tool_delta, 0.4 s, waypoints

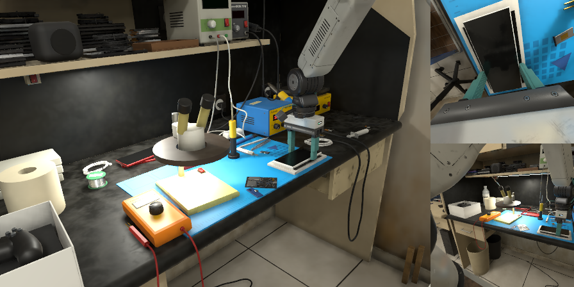R 252 391 926, 1 100 0, -64 0 77, 72. Camera 420, -2 35 94, 100 5 0

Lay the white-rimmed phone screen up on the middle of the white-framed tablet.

R500501504500500500518
